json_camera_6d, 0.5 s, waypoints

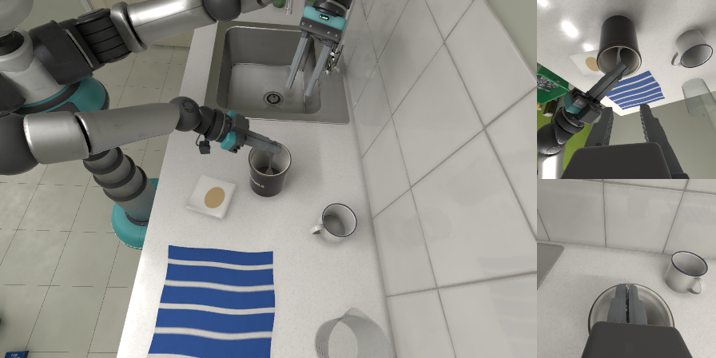R 18 -77 650, 83 24 50, 2 89 -46, 1. L 66 -195 557, -33 86 39, 90 41 -14, 33. Camera 698, 7 -47 -88
{"right": {"position": [0.018, -0.077, 0.650], "rotation": [0.556, -0.396, -0.731, 0.025, 0.887, -0.461], "gripper": 0.001}, "left": {"position": [0.066, -0.195, 0.557], "rotation": [0.281, -0.309, 0.908, 0.900, 0.413, -0.138], "gripper": 0.033}}

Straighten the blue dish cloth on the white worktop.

{"right": {"position": [0.018, -0.077, 0.650], "rotation": [0.556, -0.396, -0.731, 0.025, 0.887, -0.461], "gripper": 0.030}, "left": {"position": [0.066, -0.195, 0.557], "rotation": [0.282, -0.309, 0.908, 0.900, 0.413, -0.138], "gripper": 0.033}}
